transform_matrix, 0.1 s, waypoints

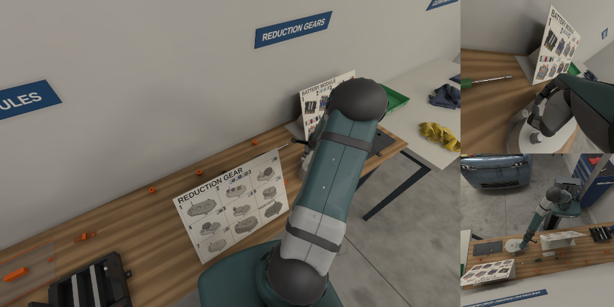R 508 -369 117, 6 5 -100, 68 -73 0, 0, tips 18 34 106, 19 55 108, 6 45 63. Base. Head -17 50. Camera 14 150 853, 62 -19 -76, -29 -96 0
matrix: 0.731 0.679 0.059 0.508 0.678 -0.734 0.050 -0.369 0.077 0.004 -0.997 0.117; gripper: 0.000; thumb: 0.018 0.034 0.106; index: 0.019 0.055 0.108; middle: 0.006 0.045 0.063
base: 0.000 0.000 0.000
head: -0.298 0.870

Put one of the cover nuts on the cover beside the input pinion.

matrix: 0.750 0.655 0.091 0.506 0.654 -0.755 0.049 -0.372 0.100 0.022 -0.995 0.103; gripper: 0.001; thumb: 0.019 0.039 0.104; index: 0.020 0.050 0.105
base: 0.000 0.000 0.001
head: -0.292 0.870
